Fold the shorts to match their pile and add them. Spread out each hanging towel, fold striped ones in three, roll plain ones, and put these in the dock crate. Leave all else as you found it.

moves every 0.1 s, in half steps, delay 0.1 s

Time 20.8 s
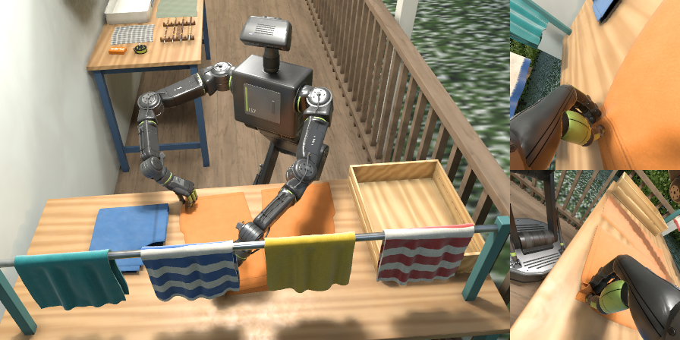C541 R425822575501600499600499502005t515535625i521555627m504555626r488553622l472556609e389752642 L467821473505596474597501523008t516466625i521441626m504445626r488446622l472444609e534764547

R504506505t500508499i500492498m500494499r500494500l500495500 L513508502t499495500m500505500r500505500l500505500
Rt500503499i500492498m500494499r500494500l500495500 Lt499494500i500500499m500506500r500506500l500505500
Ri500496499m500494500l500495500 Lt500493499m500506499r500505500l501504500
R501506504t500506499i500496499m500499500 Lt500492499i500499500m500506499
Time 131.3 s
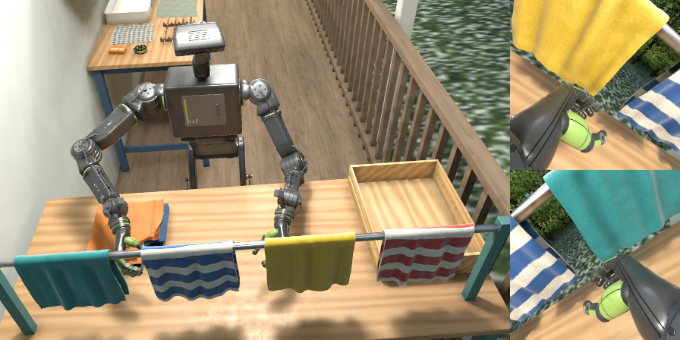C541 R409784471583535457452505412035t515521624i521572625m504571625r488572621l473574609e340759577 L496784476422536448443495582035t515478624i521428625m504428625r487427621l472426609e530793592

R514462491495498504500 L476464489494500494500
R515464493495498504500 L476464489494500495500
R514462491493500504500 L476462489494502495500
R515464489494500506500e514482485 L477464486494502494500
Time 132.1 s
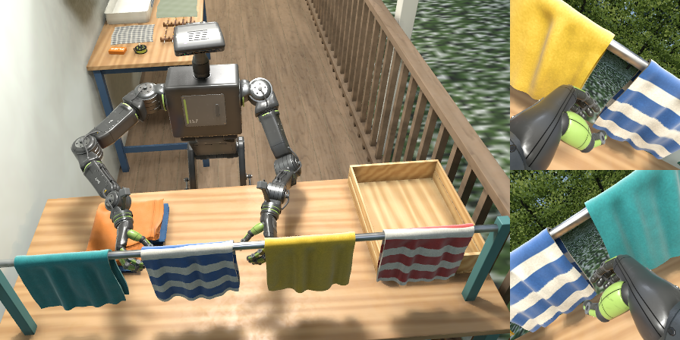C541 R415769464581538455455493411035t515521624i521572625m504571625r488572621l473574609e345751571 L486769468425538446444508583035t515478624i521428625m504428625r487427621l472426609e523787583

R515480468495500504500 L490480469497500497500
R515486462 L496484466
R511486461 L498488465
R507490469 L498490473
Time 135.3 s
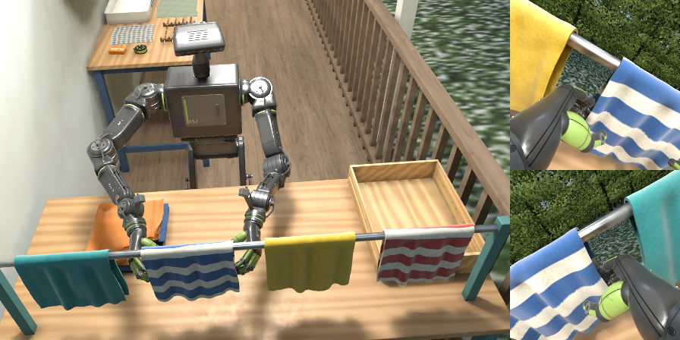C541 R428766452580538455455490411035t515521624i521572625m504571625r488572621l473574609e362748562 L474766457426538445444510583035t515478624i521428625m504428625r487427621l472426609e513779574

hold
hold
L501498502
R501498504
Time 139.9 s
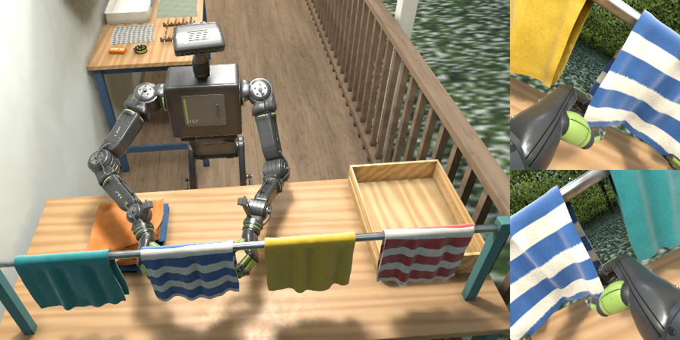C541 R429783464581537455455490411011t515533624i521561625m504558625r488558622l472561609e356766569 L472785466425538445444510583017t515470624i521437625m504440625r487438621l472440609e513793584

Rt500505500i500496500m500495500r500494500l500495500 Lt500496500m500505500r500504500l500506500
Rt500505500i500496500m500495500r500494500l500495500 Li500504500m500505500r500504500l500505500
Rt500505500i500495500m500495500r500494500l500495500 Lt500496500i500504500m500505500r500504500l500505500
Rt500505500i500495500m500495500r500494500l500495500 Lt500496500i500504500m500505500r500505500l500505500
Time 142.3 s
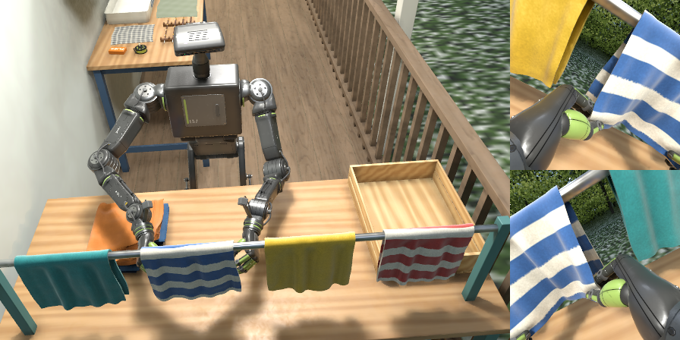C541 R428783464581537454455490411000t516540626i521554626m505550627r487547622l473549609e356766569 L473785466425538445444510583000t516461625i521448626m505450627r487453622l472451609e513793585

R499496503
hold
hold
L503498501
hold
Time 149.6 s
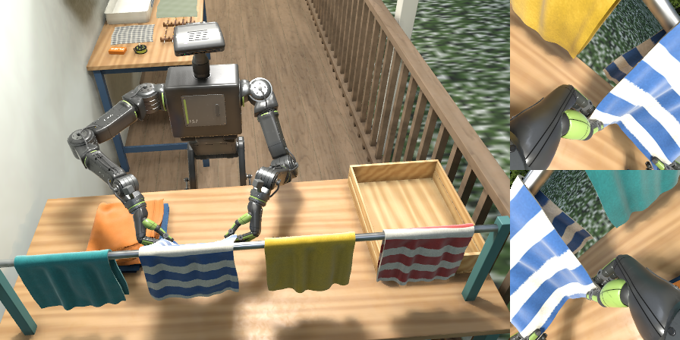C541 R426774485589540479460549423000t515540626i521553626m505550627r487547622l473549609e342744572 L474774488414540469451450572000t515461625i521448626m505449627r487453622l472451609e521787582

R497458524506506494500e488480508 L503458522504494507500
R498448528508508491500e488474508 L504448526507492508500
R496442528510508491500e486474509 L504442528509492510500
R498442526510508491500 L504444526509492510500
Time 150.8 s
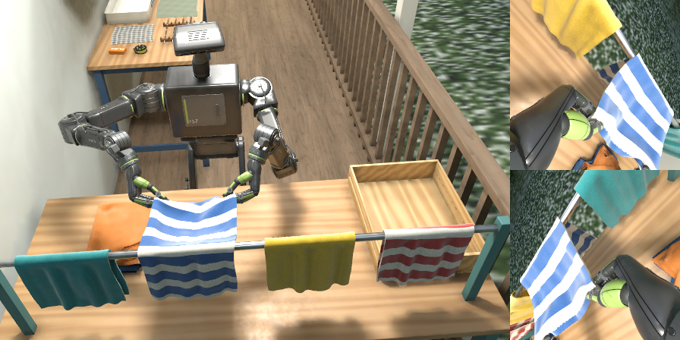C541 R424739497591532474458564436000t515540626i521553626m505550627r487547622l473549609e337729577 L474739500413532463451436559000t515461625i521448626m505449627r487453622l472451609e519772572

R500438515503500501500 L500438515502500499500e517444482
R501438516503500501500 L501436516502500499500e532440488
R501438516 L501438516503500501500e535436491
R503438516502500499500 L503440516503500501500e534432494
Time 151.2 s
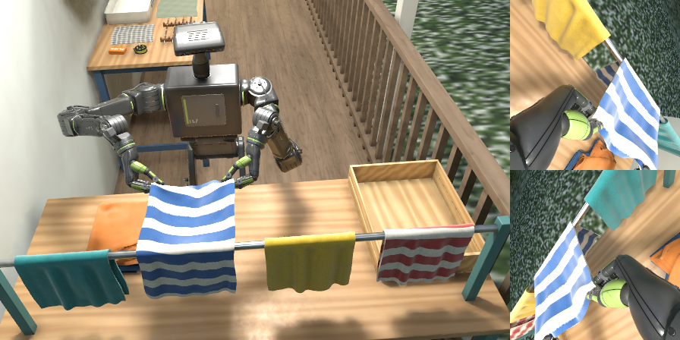C541 R424726500591533474458565437000t515540626i521553626m505550627r487547622l473549609e338722577 L474726503413533464451435558000t514460625i521448626m503451627r487453622l472451609e525759569

R500436515 L500438515e533432498
R500438515502500499500 L500438515502500499500e530432501
R501438516 L501438516e521434502
R500440519e508486500 L501438516e516440503
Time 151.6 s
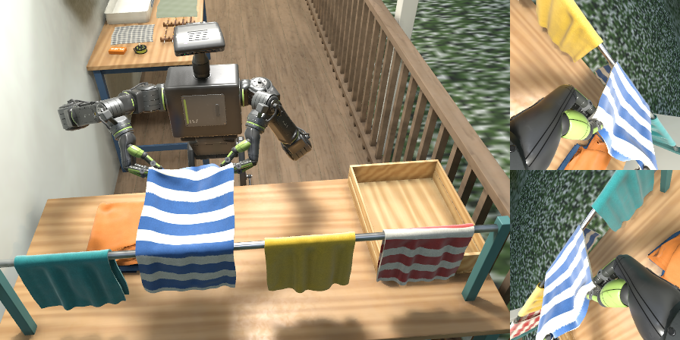C541 R424713503591533474458566438000t515540626i521553626m505550627r487547622l473549609e341716577 L474713506413534464451434557000t514460625i521448626m503451627r487453622l472451609e531744569

R500440519498500501500e513474500 L500438519498502501500e512444505
R501440516e512470505 L500438519496500501500e503450503
R499438517496500499500e514470504 L500438519e500452500
R500438519e513474502 L499440517497500499500e504446507
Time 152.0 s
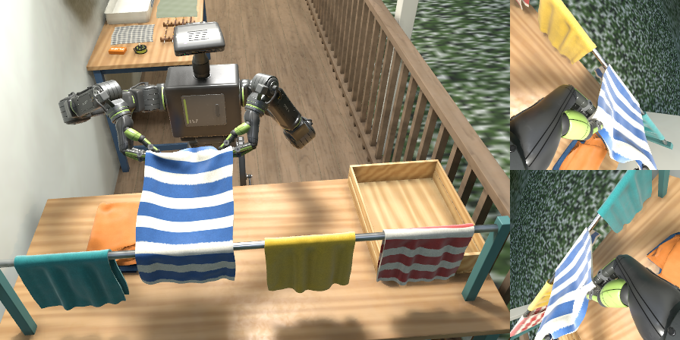C541 R424698507591533473458565437000t515540626i521553626m505550627r487547622l473549609e343710578 L474698510413533464451435558000t514460625i521448626m503451627r487453622l472451609e532732569

R500440519e515472502 L499440517496502499500e502446508
R500440519498500501500e516470503 L502438518e495452506
R500440519496500499500 L502440518498500501500e500448513
R500438521496498499500 L498440520496500501500e500446515
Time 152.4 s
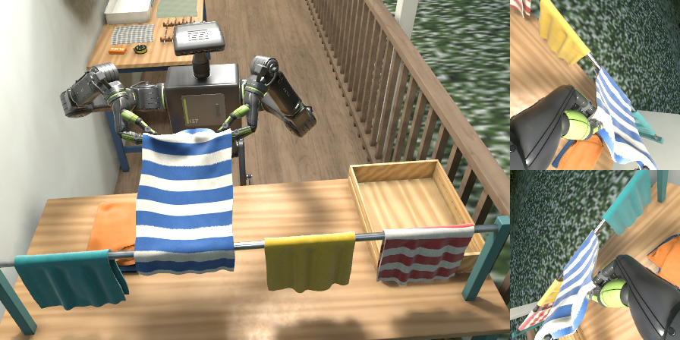C541 R424686510591532473458564435000t515540626i521553626m505550627r487547622l473549609e346704579 L474686513413532463451436560000t514460625i521448626m503451627r487453622l472451609e533721572

R500440521496500499500 L500440521494498500500
R500440521494500500500 L499440523494500500500
R498442521494500500500 L499442523494500500500
R499440523494500500500 L498440521494500500500
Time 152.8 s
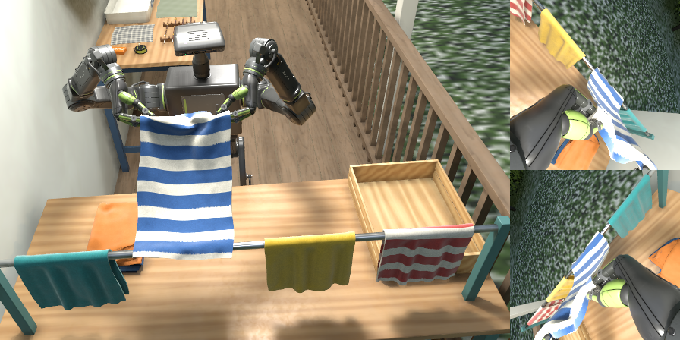C541 R424675514591531472458561433000t515540626i521553626m505550627r487547622l473549609e350698580 L474675517413531462451439562000t514460625i521448626m503451627r487453622l472451609e531711574

R499442525494500500500 L499440523494500500500
R499444525491500499500 L499442525492500500500
R498452521 L498454521494500500500
R499466517496500499500 L498468515496500499500
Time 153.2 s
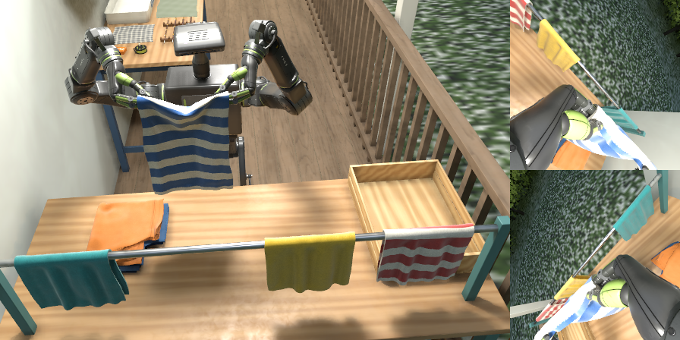C541 R423663518591530471459558430000t515540626i521553626m505550627r487547622l473549609e353693583 L473663521413529461451442565000t514460625i521448626m503451627r487453622l472451609e528703576

R500482508 L500482508
hold
hold
hold
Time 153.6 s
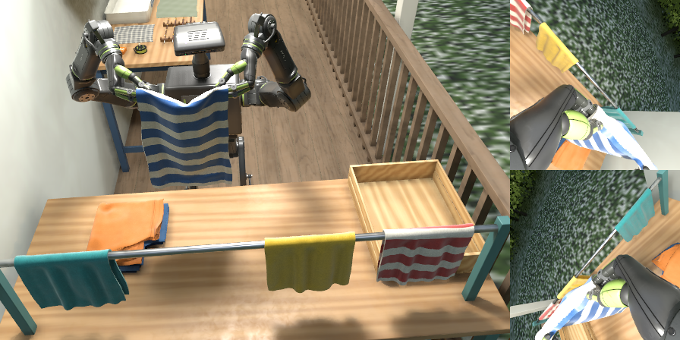C541 R423661519591529471459558430000t515540626i521553626m505550627r487547622l473549609e353692583 L473661522413529460451442565000t514460625i521448626m503451627r487453622l472451609e527702577

hold
hold
hold
hold
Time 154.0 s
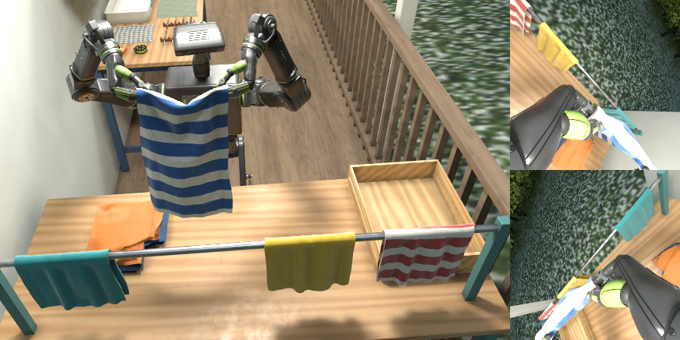C541 R423661519591529470459558430000t515540626i521553626m505550627r487547622l473549609e353692583 L473661522413529460451443565000t514460625i521448626m503451627r487453622l472451609e527702577

hold
hold
hold
hold
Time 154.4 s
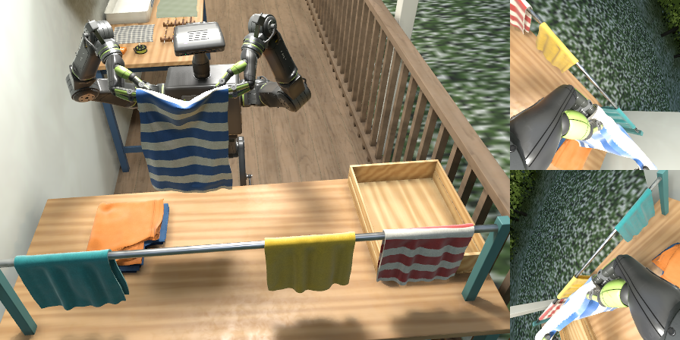C541 R423661519591529470459558430000t515540626i521553626m505550627r487547622l473549609e353692583 L473661522413529460451442565000t514460625i521448626m503451627r487453622l472451609e527702577

hold
hold
hold
hold
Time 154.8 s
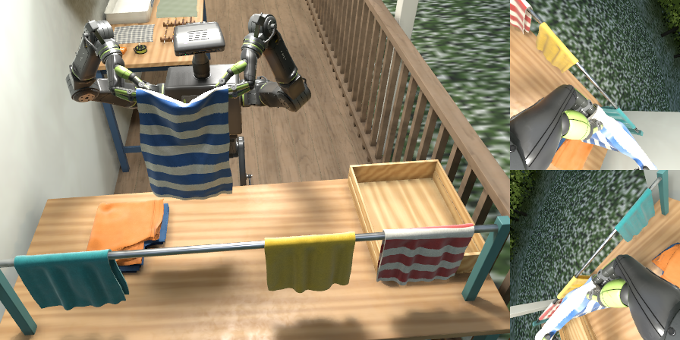C541 R423661519591529470459558430000t515540626i521553626m505550627r487547622l473549609e353692583 L473661522413529460451442565000t514460625i521448626m503451627r487453622l472451609e527702577

hold
hold
hold
hold
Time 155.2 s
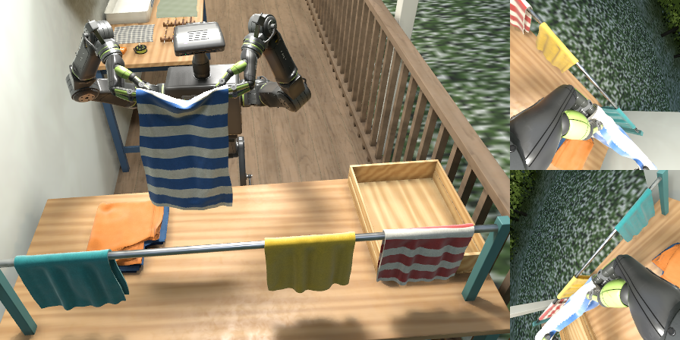C541 R423661519591529471459558430000t515540626i521553626m505550627r487547622l473549609e353692583 L473661522413529460451442565000t514460625i521448626m503451627r487453622l472451609e527702577

hold
hold
hold
hold
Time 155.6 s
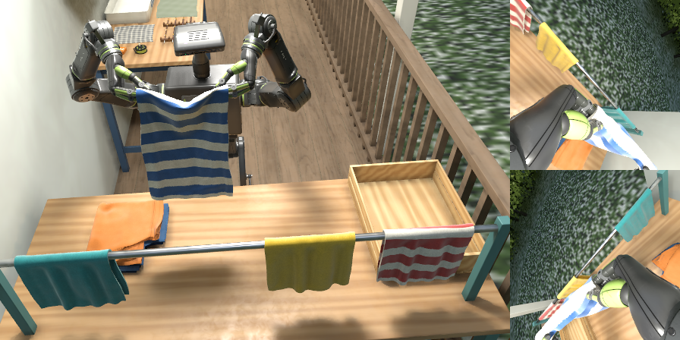C541 R423661519591529470459558430000t515540626i521553626m505550627r487547622l473549609e353692583 L473661522413529460451442565000t514460625i521448626m503451627r487453622l472451609e527702577

hold
hold
hold
hold
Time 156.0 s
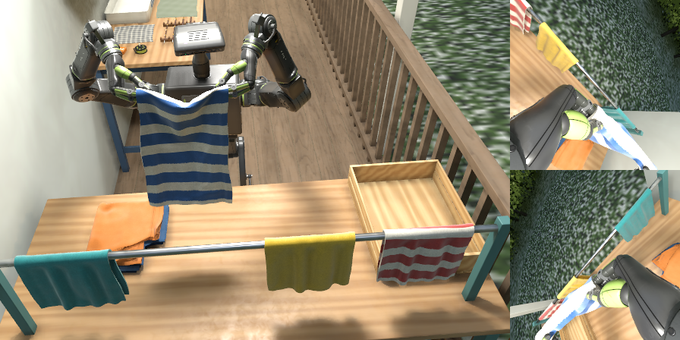C541 R423661519591529470459558430000t515540626i521553626m505550627r487547622l473549609e353692583 L473661522413529460451442565000t514460625i521448626m503451627r487453622l472451609e527702577

hold
hold
hold
hold
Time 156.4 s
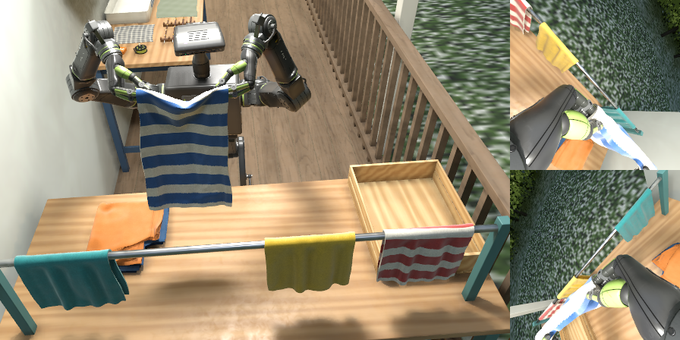C541 R423661519591529471459558430000t515540626i521553626m505550627r487547622l473549609e353692583 L473661522413529460451442565000t514460625i521448626m503451627r487453622l472451609e527702577

hold
hold
hold
hold
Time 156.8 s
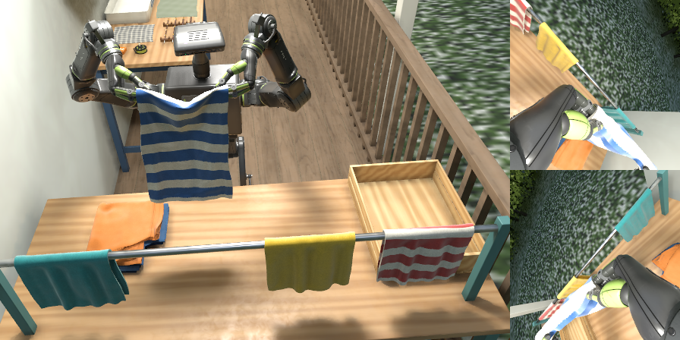C541 R423661519591529470459558430000t515540626i521553626m505550627r487547622l473549609e353692583 L473661522413529460451442565000t514460625i521448626m503451627r487453622l472451609e527702577

hold
B496504500
B489512501
R505496509498500501500 B481522501
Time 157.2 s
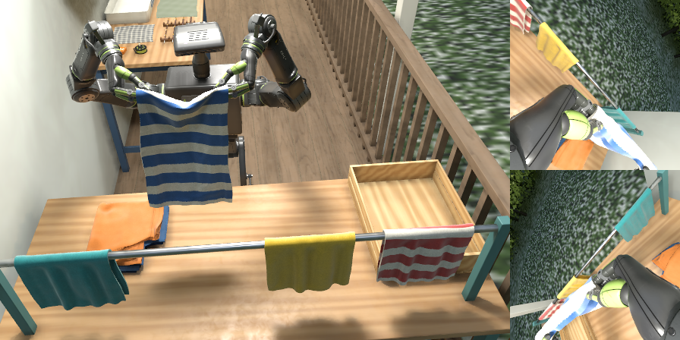C541 R424662520591529471459558430000t515540626i521553626m505550627r487547622l473549609e355692585 L474662523413530460450442565000t514460625i521448626m503451627r487453622l472451609e530702579

B472532502
B466539502
L512496511498500501500 B462544502
B460546502
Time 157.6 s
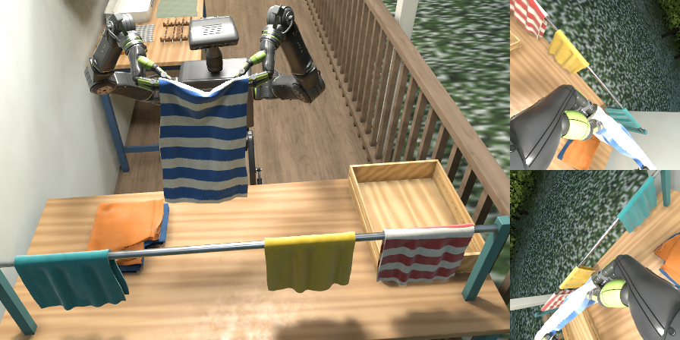C541 R442661537591529471459557429000t515540626i521553626m505550627r487547622l473549609e371692599 L492661540413529459450443565000t514460625i521448626m503451627r487453622l472451609e546702595

B459546502
B461544502
B466539502
B472532502
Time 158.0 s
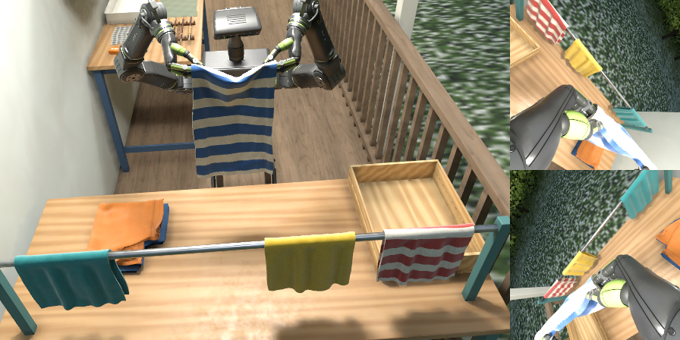C541 R461661554591529471459557429000t515540626i521553626m505550627r487547622l473549609e389692617 L511661558414529459450443565000t514460625i521448626m503451627r487453622l472451609e564702613

B479523502
B488514501
hold
hold
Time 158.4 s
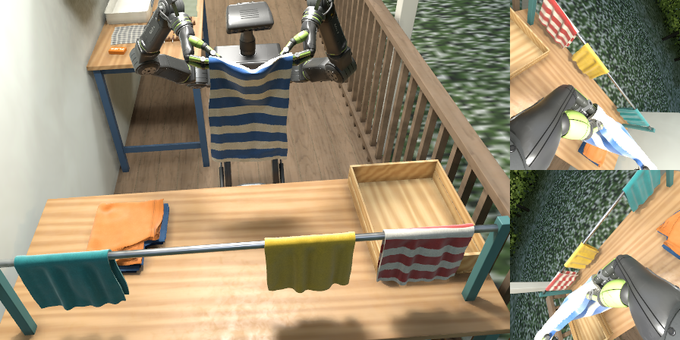C541 R468661561591529472460557428000t515540626i521553626m505550627r487547622l473549609e396692623 L518661565414529459450443565000t514460625i521448626m503451627r487453622l472451609e570702619

hold
hold
hold
hold
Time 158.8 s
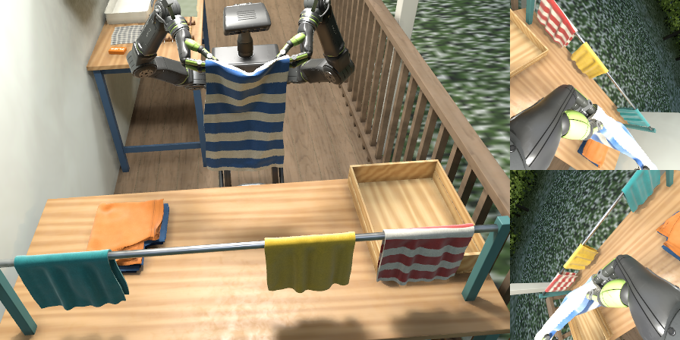C541 R467661559591529472460557429000t515540626i521553626m505550627r487547622l473549609e396692622 L517661563414529459450443565000t514460625i521448626m503451627r487453622l472451609e570702619

hold
hold
hold
hold
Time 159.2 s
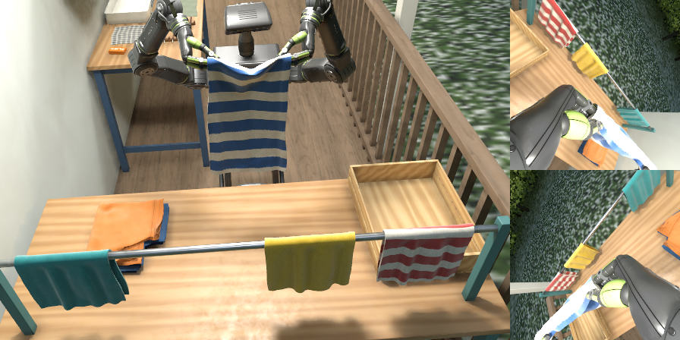C541 R467661560591529472460557429000t515540626i521553626m505550627r487547622l473549609e396692623 L517661563414529459450443565000t514460625i521448626m503451627r487453622l472451609e571702619

hold
R503502497 L503502497
R502508485498500501500 L505510484498500501500
R503518468496500499500 L508520466496500499500
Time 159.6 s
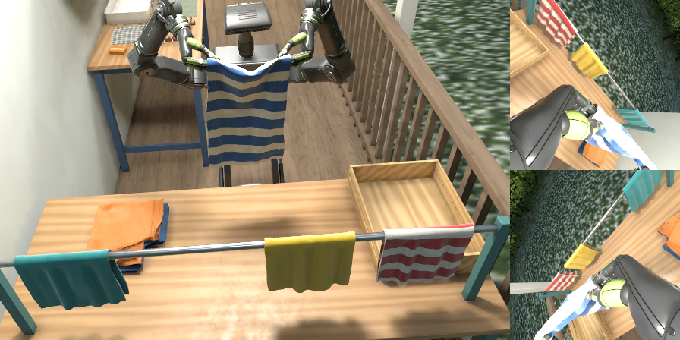C541 R467662558591529472460557428000t515540626i521553626m505550627r487547622l473549609e396693622 L517662562414529459450443565000t514460625i521448626m503451627r487453622l472451609e571703619

R504526459496502499500 L510526457496500499500
R503530455496502499500 L509528455496500501500
R504528459 L508530458496502501500
R503528461496500499500 L508530460496500499500
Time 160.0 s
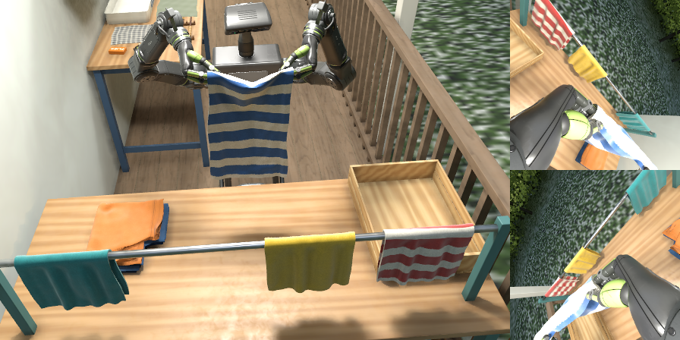C541 R468669548591528470460555427000t515540626i521553626m505550627r487547622l473549609e396697618 L519669551413528459450445567000t514460625i521448626m503451627r487453622l472451609e572709616

R505530461494500500500 L508530460496500499500
R502532460 L506530458496500499500
R502532460496502499500 L504532459496500499500
R504532459 L504534459496500499500
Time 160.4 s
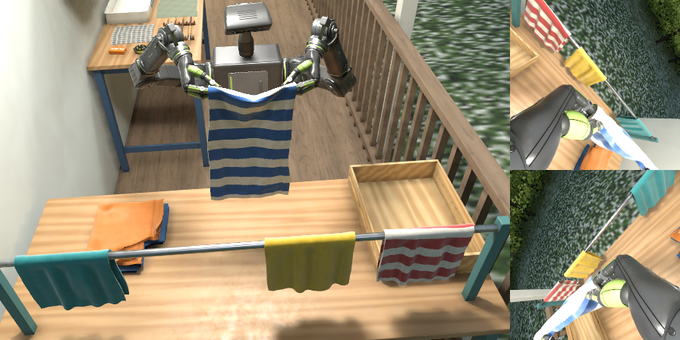C541 R468676538591527469459553425000t515540626i521553626m505550627r487547622l473549609e397702615 L520676542413527458450447569000t514460625i521448626m503451627r487453622l472451609e572714614

R505532461496502499500e505516488 L505534461496500501500
R503532463 L505532461494500502500
R501534464494500500500 L503534461494500500500
R503534461494500500500 L503536461496500499500
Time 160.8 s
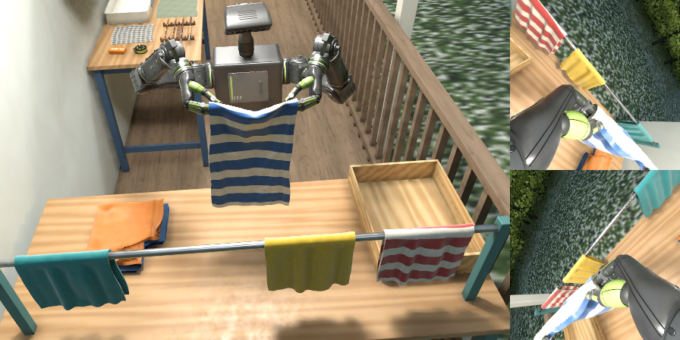C541 R469683529591525468459550424000t515540626i521553626m505550627r487547622l473549609e397706612 L521683532413525457450450571000t515460625i521448626m503451627r487453622l472451609e571720612

R502536460494500500500 L503536461494500500500
R503536461494500500500 L503536463494500500500
R501536464494502500500 L503538463494500500500
R502536466496502499500 L504536465494500500500
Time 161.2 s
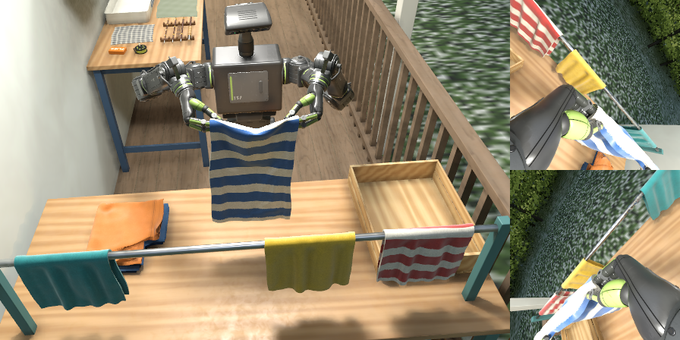C541 R470692520591524467459547422000t515540626i521553626m505550627r487547622l473549609e399712609 L522692523413524457451453573000t515460625i521448626m503451627r487453622l472451609e571726610

R503538463496500499500 L504538465496498499500e496518495
R503538463494500500500 L504538465496498499500
R502538466494502500500 L504538465494500500500
R502538466496502499500 L502538466494500500500
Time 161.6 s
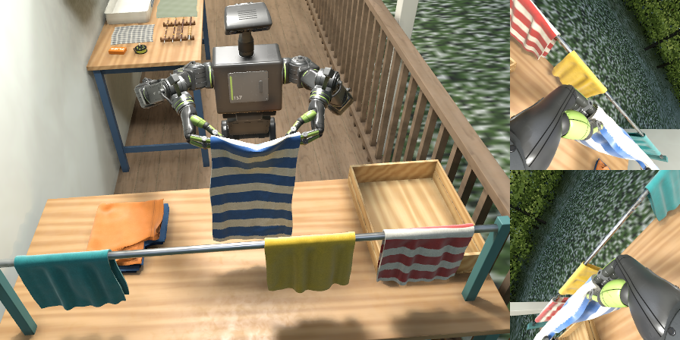C541 R470701512591523466459544420000t515540626i521553626m505550627r487547622l473549609e401717606 L522701515413523456450456575000t515460625i521448626m503451627r487453622l472451609e570731609

R502538466496500499500 L502538466
R502540466494500500500 L502540466496500499500
R503538468494500500500 L503540468494500500500
R502530474 L503530476
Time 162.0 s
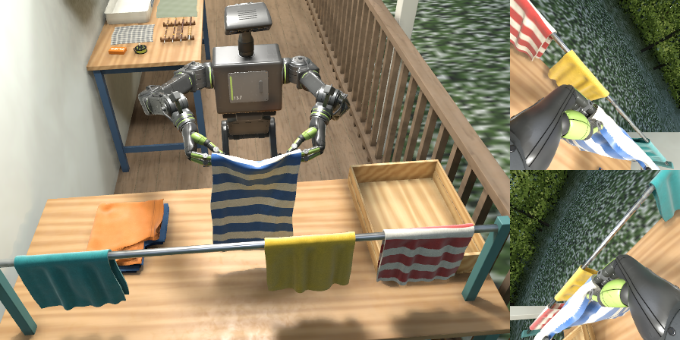C541 R471710503591521465460541418000t515540626i521553626m505550627r487547622l473549609e404722603 L523709506413521455450459576000t515460625i521448626m503451626r487453622l472451609e567735608

R503520482 L503522484498498501500
R500508494498502501500 L503508495
L501500502
L499496504
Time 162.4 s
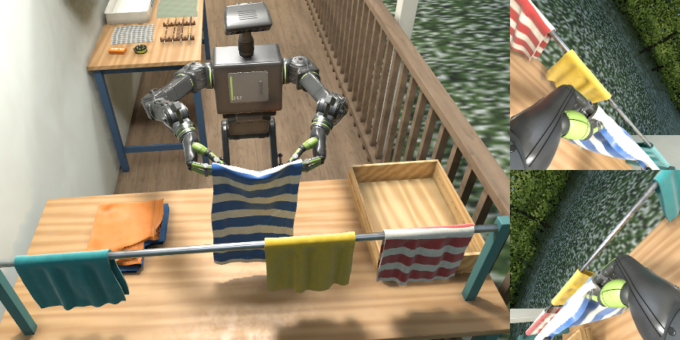C541 R471713500591521465459540418000t515540626i521553626m505550627r487547622l473549609e406724602 L523713504414521454450459576000t515460625i521448626m503451626r487453622l472451609e566736608

R499498504
hold
hold
hold
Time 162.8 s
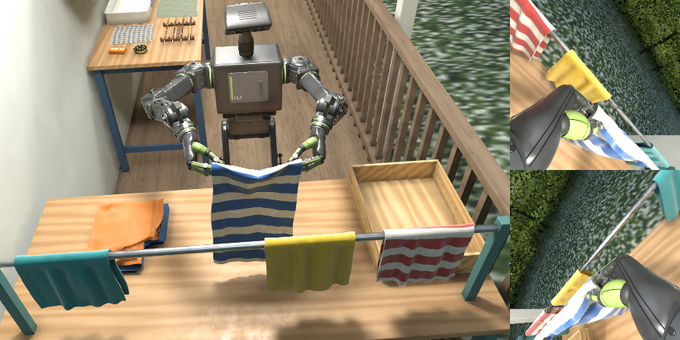C541 R471713500591521464459540418000t515540626i521553626m505550627r487547622l473549609e406724602 L523713503414521454450459576000t515460625i521448626m503451626r487453622l472451609e566736608

hold
hold
hold
R501508504502500499500e501498502 L501508504
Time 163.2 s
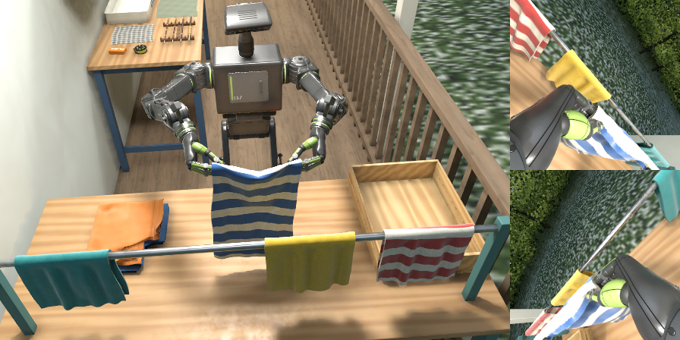C541 R471713500591521465459540418000t515540626i521553626m505550627r487547622l473549609e406724602 L523713504414521454450459576000t515460625i521448626m503451626r487453622l472451609e566736608

R500522506 L502522506502500499500
R500536513504498499500 L502538512504502501500
R499548517506498500500 L500546519506502500500
R498550521509500501500 L500550521506500500500
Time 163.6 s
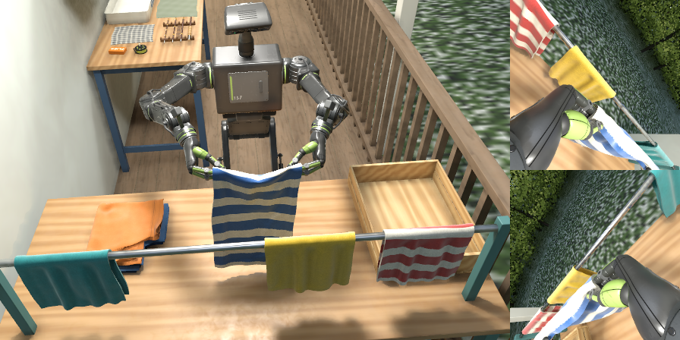C541 R471720502592522466460543419000t515540626i521553626m505550627r487547622l473549609e402727603 L523720505413522455450457575000t515460625i521448626m503451626r487453622l472451609e569742609

R499548525511500501500 L499548525509500501500
R499544532513500500500 L497544532513500500500e523524512
R499540536513500500500 L497538537513500500500
R498536540513500500500 L498536540513502500500
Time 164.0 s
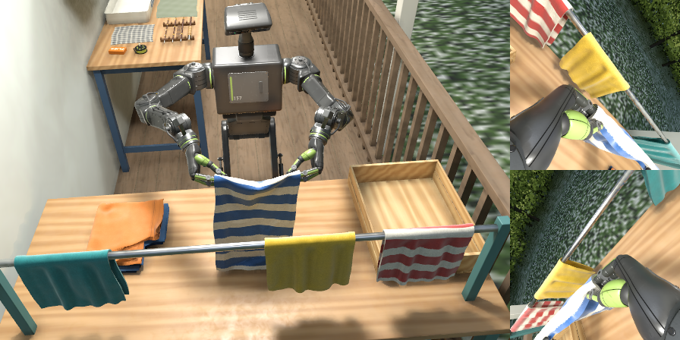C541 R470731508591525467459550424000t515540626i521553626m505550627r487547622l473549609e396731605 L523731511414525457450451571000t515460625i521448626m503451626r487453622l472451609e574749611

R499534542511498503500e474502512 L499536542513502500500
R499536542511498503500 L499536542513500500500
R497534543511500501500 L497534543511500501500
R497540543511500501500 L497536543511502501500
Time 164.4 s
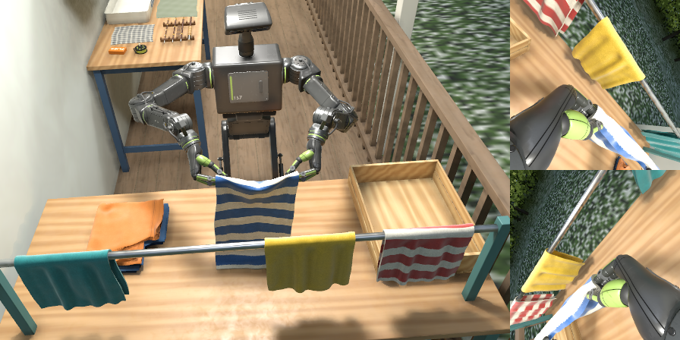C541 R470739517591528470459556428000t515540626i521553626m505550627r487547622l473549609e390732608 L522739520413529459450444566000t514460625i521448626m503451626r487453622l472451609e579754615

R499536542511498501500 L497536543511502501500
R499536542511498501500 L499536542511502501500
R499536542511500501500 L499536542511500501500
R499536542511500501500 L499536542509500501500
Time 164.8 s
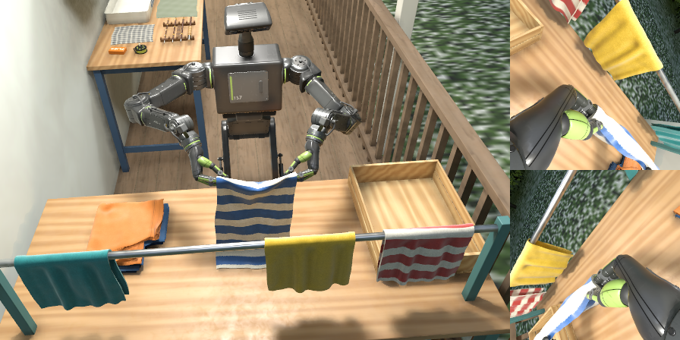C541 R469748526591531472459562433000t515540626i521553626m505550627r487547622l473549609e385735612 L522748529413531462451439562000t514460625i521448626m503451626r487453622l472451609e584759619

R499536542509500501500 L496536541509502501500
R499536542509500501500 L496536541509502501500
R498536540508498500500 L499536542509500501500
R496536541508498500500 L499536542508500500500
